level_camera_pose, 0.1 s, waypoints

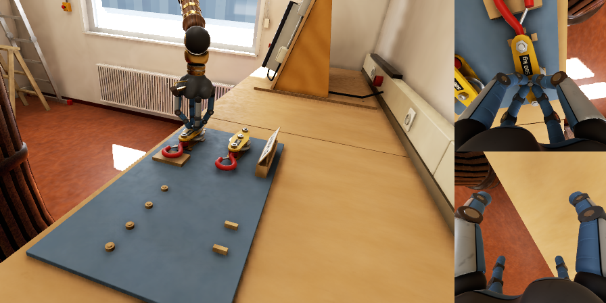R -423 163 -3, 1 100 -1, 2 -1 -100, 195, tips 0 -110 179, 109 0 179, 0 109 179, -109 0 179. L -87 385 921, -1 100 0, -97 0 -26, 14, tips 0 18 179, 17 -2 179, -1 -16 179, -17 1 179. Base. Camera 1416, 4 47 88, 100 -8 0
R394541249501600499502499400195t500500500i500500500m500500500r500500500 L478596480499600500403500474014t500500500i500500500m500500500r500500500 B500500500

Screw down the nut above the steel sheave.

L478596480499600500400499502000t500489495i484507491m500517490r518498490
